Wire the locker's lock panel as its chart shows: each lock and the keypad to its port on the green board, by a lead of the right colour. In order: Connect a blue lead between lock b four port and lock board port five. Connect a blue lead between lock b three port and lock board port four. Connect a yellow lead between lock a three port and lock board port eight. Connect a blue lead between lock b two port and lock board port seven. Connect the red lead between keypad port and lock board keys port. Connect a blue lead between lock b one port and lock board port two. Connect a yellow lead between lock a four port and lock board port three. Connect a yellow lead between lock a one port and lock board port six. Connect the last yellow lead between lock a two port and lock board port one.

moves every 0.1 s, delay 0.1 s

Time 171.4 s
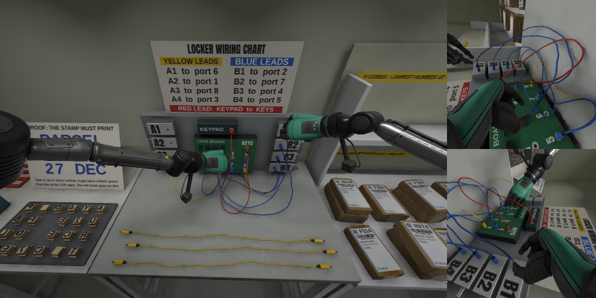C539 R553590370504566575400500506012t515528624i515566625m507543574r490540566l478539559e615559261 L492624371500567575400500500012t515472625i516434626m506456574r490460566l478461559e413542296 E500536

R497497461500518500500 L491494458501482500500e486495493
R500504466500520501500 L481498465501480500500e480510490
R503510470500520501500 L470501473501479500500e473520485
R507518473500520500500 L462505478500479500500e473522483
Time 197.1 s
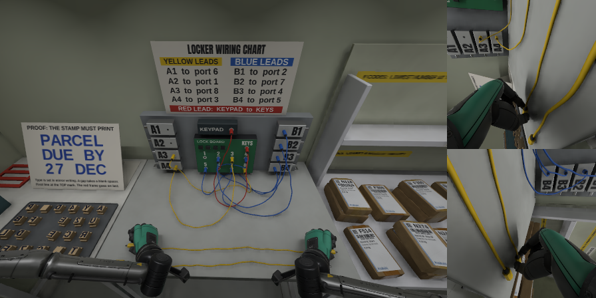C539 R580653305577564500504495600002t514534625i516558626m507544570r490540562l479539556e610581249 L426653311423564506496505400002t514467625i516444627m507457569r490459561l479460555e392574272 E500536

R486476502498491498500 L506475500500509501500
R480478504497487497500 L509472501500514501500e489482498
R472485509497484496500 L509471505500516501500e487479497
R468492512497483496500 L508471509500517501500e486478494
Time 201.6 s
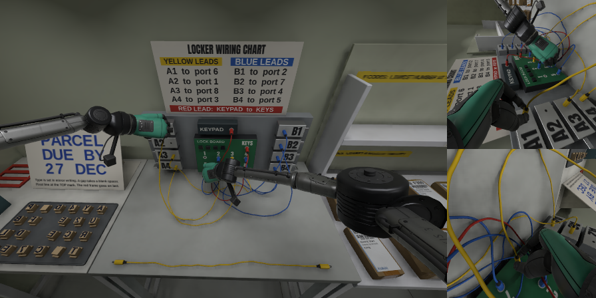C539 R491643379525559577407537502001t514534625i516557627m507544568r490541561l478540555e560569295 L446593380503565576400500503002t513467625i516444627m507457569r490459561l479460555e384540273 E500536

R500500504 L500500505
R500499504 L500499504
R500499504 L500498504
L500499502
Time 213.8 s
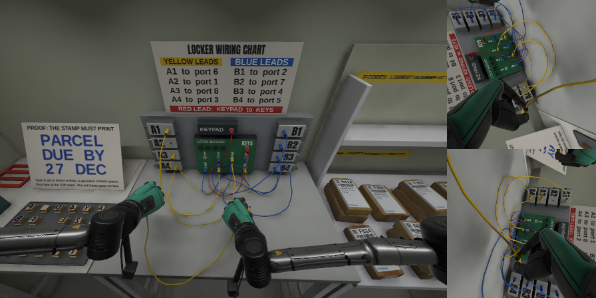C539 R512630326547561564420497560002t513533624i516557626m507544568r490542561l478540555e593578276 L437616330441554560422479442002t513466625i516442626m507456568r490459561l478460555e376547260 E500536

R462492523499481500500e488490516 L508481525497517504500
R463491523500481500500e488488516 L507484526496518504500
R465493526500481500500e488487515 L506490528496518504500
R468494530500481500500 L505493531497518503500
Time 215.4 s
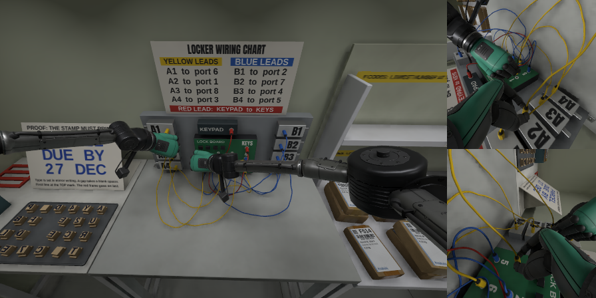C539 R477627378502561579400501502002t514534625i516557627m507544568r490542561l478540555e564560297 L446610379479557579407463502002t515466625i516442626m507456568r490459561l478460555e390536281 E500536

R500500500
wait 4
L499500499
hold
hold
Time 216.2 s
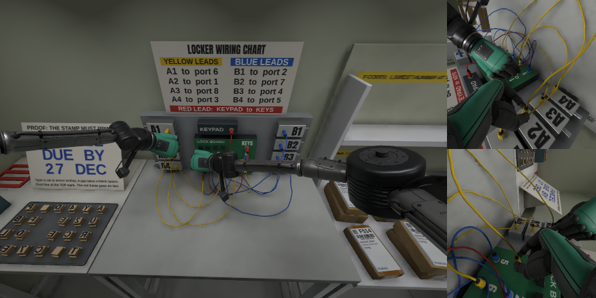C539 R477627378502562579400500502002t514534625i516557627m507544568r490542561l478540555e563560297 L446610379479557579407463502002t515466625i516442626m507456568r490459561l478460555e391536281 E500536

hold
R500499502498500501500 L500499502498500500500
R500499504496500501500 L500499504496501501500
R500498505496500500500 L501498505495501501500
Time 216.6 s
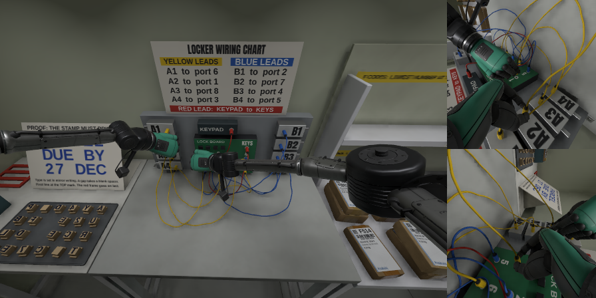C539 R477627379501563578400500502002t514534625i516557627m507544568r490542561l478540555e563560298 L445610379479559578407463503002t515466625i516442626m507456568r490459561l478460555e391536281 E500536

R500498505496500500500 L502499504495501500500
R500498505497500500500 L501499504
R501498505 L500499504
R500499504 L500498504
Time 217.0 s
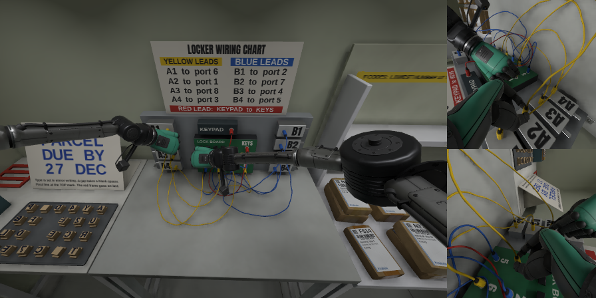C539 R477627381501567575400500502002t514534625i516557627m507544568r490542561l478540555e560554299 L446610381480563575407463506002t515466625i516442626m507456568r490459561l478460555e393536283 E500536

R500500503 L500499504
Rt500506498i501494498
hold
R501500502
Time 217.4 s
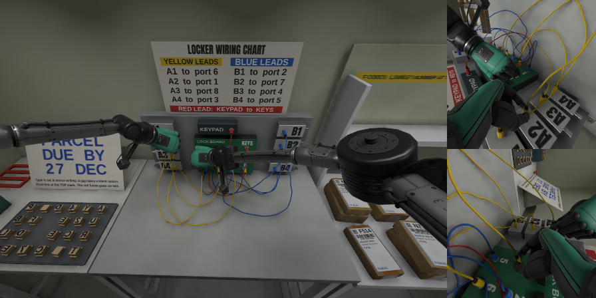C539 R477627382501567575400500502002t515534625i516557626m507544568r490542561l478540555e558554300 L446609382480563575407463506002t515466625i516443626m507456568r490459561l478460555e393537284 E500536

hold
hold
hold
Rt499507498 Lt500493498i501507497
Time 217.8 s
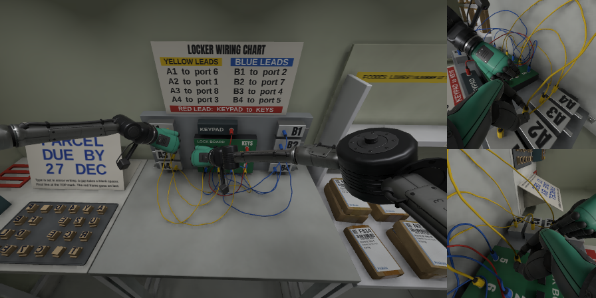C539 R477627382501567575400500502002t515534624i516557626m507544568r490542561l478540555e558553300 L446609382480563575407463506002t515466625i516443626m507456568r490459561l478460555e393537284 E500536

Rt499512496i501489496m500500499r500500499l500500499 Lt501488497i502512496r500500499l501499499
Rt500517494i502484494m500500498r500500498l500501498 Lt501482494i503518493m500500498r500499498l501499498
R500500502t501518494i503482493m500500497r500501497 L500500502t501486496i502514495m500500497r500499497
R501500504t501518494m500500497l501501498 L500500504t501485495i502515494l500499498
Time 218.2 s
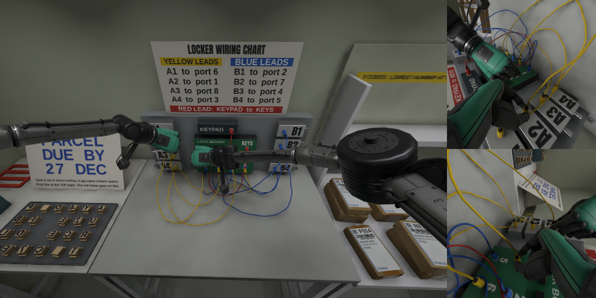C539 R477627382501567575400500502000t514535624i516556626m507544567r490542559l478541554e558553300 L446609382480563575407463506001t515465625i517443626m507456567r490458559l479459554e393537284 E500536

R501500506r500501498l500501498 L500500506t501487496i502513495m500500497r500499497l500499498
R501500507m500501498r500501498 L500500507t501485495i502515495
R501501507 L500500508t501484494i503516494m500499498
R501501508 L500501508t501482494i503518493l500500499
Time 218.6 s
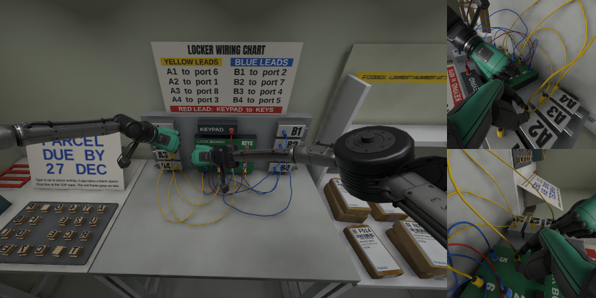C539 R477627383501567575400500502000t514535624i517556626m507544564r490543557l478542552e557553300 L446609383480563575407463506001t516465625i517443626m507456564r490457557l478458552e394537285 E500536

R502501509 L499501509
R502501510 L499501510
R502502510
hold
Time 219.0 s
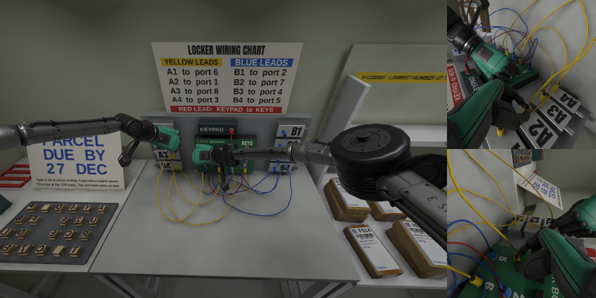C539 R477627385501567574400500502000t515535624i517556626m507545563r490543556l478542551e555552301 L446609385480563575407463506001t517465624i519443626m507455563r490457556l478458551e395538286 E500536

R501502504 L499502505
R501501502 L500502502e500495499
R501502500 L500502499
R500502497 L500501497
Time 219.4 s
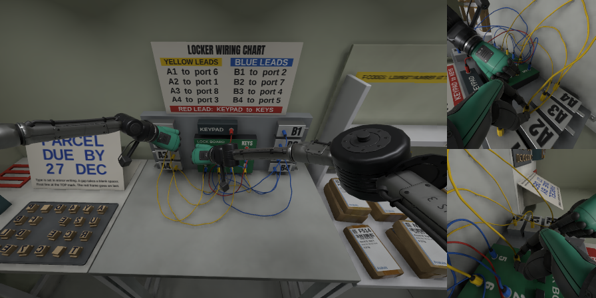C539 R477627384501567575400500502000t515535624i517556626m507545563r490543556l478542551e555552301 L446609385480563575407463506001t517465624i519443626m507455563r490457556l478458551e395537286 E500536

R500501497 L500501497
R500501497t501515495i502485494m500500499 L500501497t500487496i499514495
Rt501509497i501490496r500500499l500500499 Lt500489497i499512496
Ri501491497 Lt501487496i500514495
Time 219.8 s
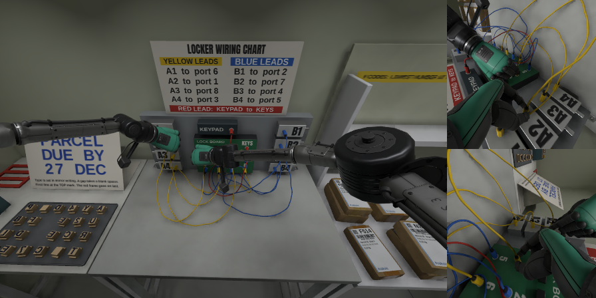C539 R477627383502567575400500502000t513535624i517557626m507545563r490543556l478542551e557553299 L446609383480563575407463506001t515465625i517443626m507455563r490457556l478458551e394536284 E500536

Rt502510497i501488496 Lt501488497i502513496
Rt502509498i501490497 Lt502490498i502510497
Rt501503499i501496499 Lt501494498i501506498m500501502r500500501l500500501
Rt500499500i501500500 Lt501501499i500497499m500502506r500501504l501502505
Rt500499500i500501500 Lt501507499i499491499m499500507r500502508
Rt501498500i500502500 Lt501508500i499490499m499500505r500502505l501502506
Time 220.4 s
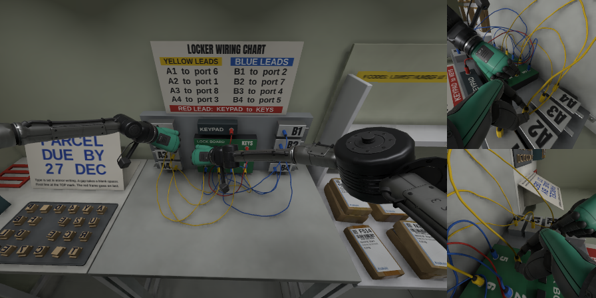C539 R477627383502567575400500502002t513534624i516558626m507545563r490543556l478542550e557553299 L446610383480563575407463506002t514466625i516442626m507456565r490458557l478459552e394536284 E500536

Rt501498500i500503500 Lt501508500i499491500r500500502l500501504
Rt501495500i499506500m500500501r500500501l500500501 Lt500504500i499496500m500500502r500500502l500500503
Rt501492500i499509499m500499505r500497503l501497503 Lt500501500i500499500m500500502l500500502
Rt502494500i499507499m500499504r500498506l500499504 Lm500500502r500501503
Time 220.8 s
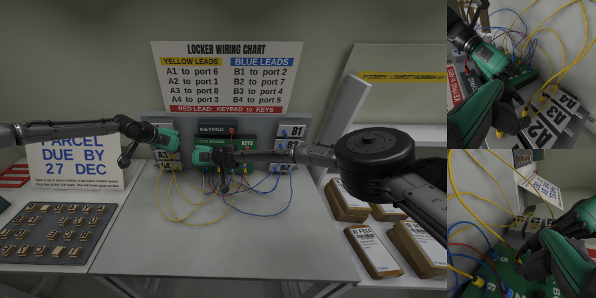C539 R477627383501567575400500502007t513531624i516561626m507545563r490543556l478542551e557553300 L446610383480563575407463506015t515474624i515432625m506456571r490459563l479461558e394536284 E500536

Rt501498500i499504499m500499507r500499504l501498506 Lm500500502
Rt501500500r500500503 Lm500500502
Rm500501504r500500502l500500503
Ri500499500m500500502r500500502l500500502
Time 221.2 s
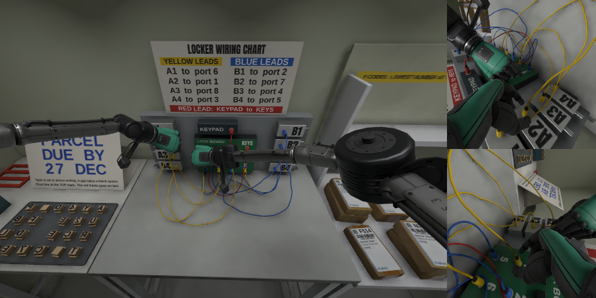C539 R477627383501567575400500502015t515526624i515568625m507543570r490541561l478539557e557553300 L446609383480563575407463506015t515474624i515432625m506456573r490460566l479461560e394536284 E500536

R500498496m499500502r500500502 L500499499m500500501
R500496490m499500502r500500502 L500499497
R500493479m500500502r500500502l501500501 L501497494
R500489469m500500502r500500502 L502496491
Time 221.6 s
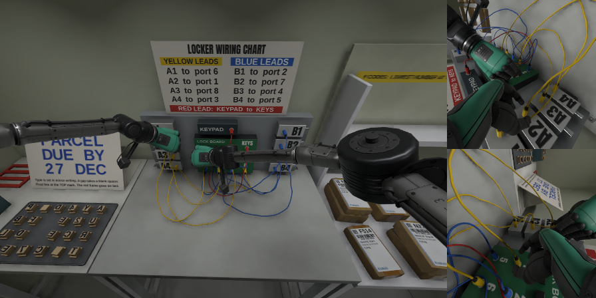C539 R477627381501567575400500502015t515526624i515568625m506543572r490541564l478539558e559553299 L446609383480563575407463506015t515474624i515432625m506456574r490460566l479461560e394536284 E500536

R500487457 L502494488
R502487449 L501494485
R513489451500501500500e536502489 L501493481500500499500
R527491458501502500500e540499486 L500493477500499498500
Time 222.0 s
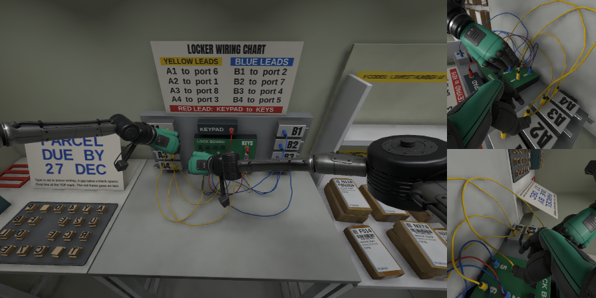C539 R477622368501567575400500502015t515526624i515568625m506543574r490541565l479539559e571555297 L446608379480563575407463506015t515474624i515432625m506456574r490460566l479461560e392534281 E500536

R542494471501503500500e545498481 L500493474501498495500
R552498481501503499500 L499494472501497493500e479507476
R557498488501503499500 L497493471502496492500
R558499489 L495495470502496492500
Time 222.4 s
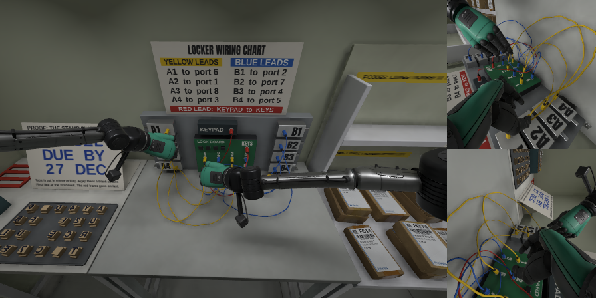C539 R492619352504565576400499505015t515526624i515568625m506543574r490541565l479539559e589555289 L446605368482563576405468503015t515474624i515432625m506456574r490460566l479461560e385533274 E500536

R558499489500503500500 L494495470502496491500
R558499489501503500500 L491497471502497491500
R558499489501503500500 L487499473502497491500
R558499489501502500500 L484501475502496491500
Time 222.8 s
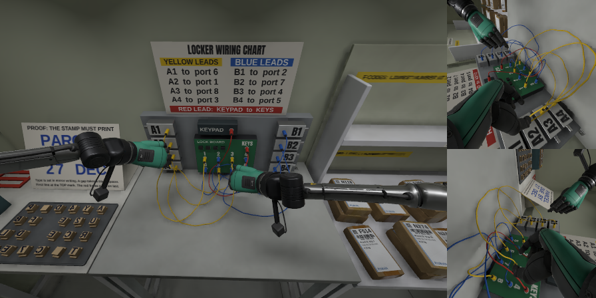C539 R513618348506564576400500509015t515526624i515568625m506543574r490541565l479539559e606553275 L444603358484563576402478497015t515474624i515432625m506456574r490460566l479461560e376538261 E500536

R557499489501503500500 L483502478502496492500
R557499489 L483503481502497493500
R557498490501503500500 L485503484501498494500
R556498491501503500500 L487503486501498494500
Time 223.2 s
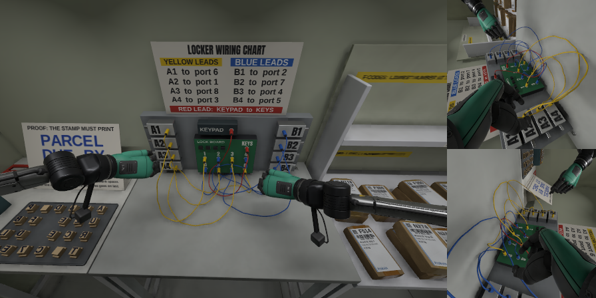C539 R539617343509563577401499512015t515526624i515568625m506543574r490541565l479539559e619550257 L437604347488562578401491492015t515474624i515432625m506456574r490460566l479461560e371541247 E500536

R549498491 L489502489501498495500
R541498493500502500500 L491502491501498497500
R529499495501502500500 L494501494500499498500
R518500497 L497501496
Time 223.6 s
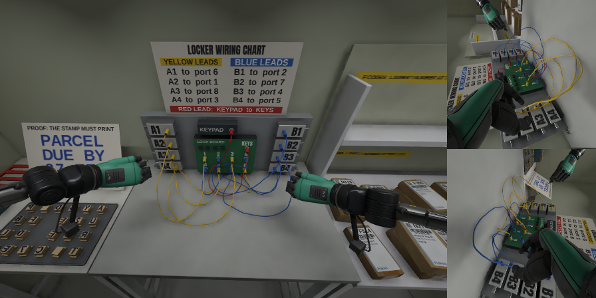C539 R559616339511562578401499515015t515526624i515568625m506543574r490541565l479539559e624546241 L433604343490561578401498489015t515474624i515432625m506456574r490460566l479461560e369543239 E500536

R509500499
hold
hold
L499500500
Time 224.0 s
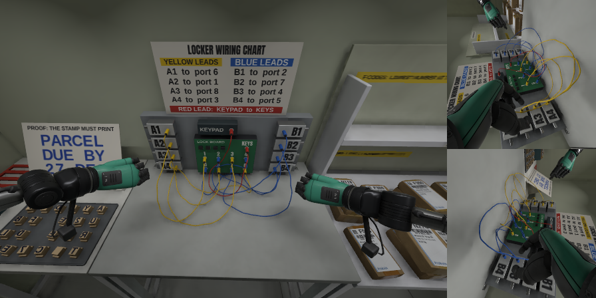C539 R564616338512561578401499516015t515526624i515568625m506543574r490541565l479539559e625545238 L432605341491562578401499489015t515474624i515432625m506456574r490460566l479461560e369543237 E500536

hold
hold
hold
hold
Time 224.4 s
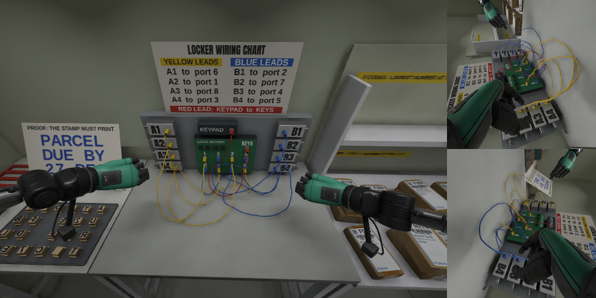C539 R564616338512561578401499516015t515526624i515568625m506543574r490541565l479539559e625545238 L432605341491562578401499489015t515474624i515432625m506456574r490460566l479461560e369543237 E500536

hold
hold
hold
hold
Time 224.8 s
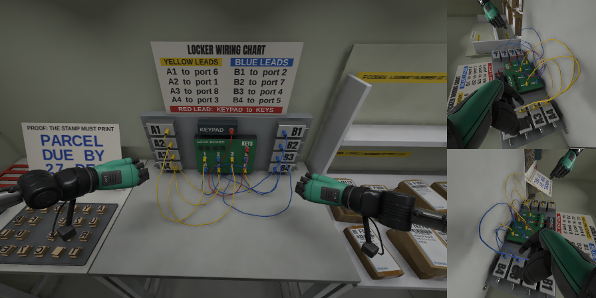C539 R564616338512561578401499516015t515526624i515568625m506543574r490541565l479539559e625545238 L432605341491562578401499489015t515474624i515432625m506456574r490460566l479461560e369543237 E500536

hold
hold
hold
hold
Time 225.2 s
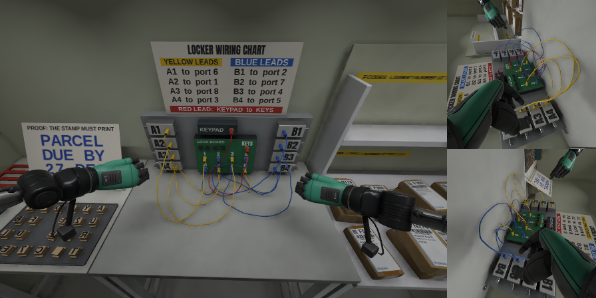C539 R564616338512561578401499516015t515526624i515568625m506543574r490541565l479539559e625545238 L432605341491562578401499489015t515474624i515432625m506456574r490460566l479461560e369543237 E500536

done
